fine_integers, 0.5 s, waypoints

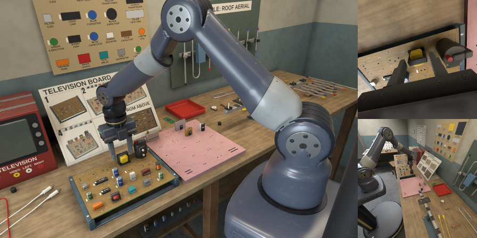R 580 129 63, 0 0 -100, -28 -96 0, 50. Base. Camera -31 540 564, 57 -67 -47, -78 -63 -4
57968,12949,6296,31077,-4444,-3,5040,0,0,0

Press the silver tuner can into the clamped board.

58995,8520,12148,31085,-4444,22,6640,-2,-6,0
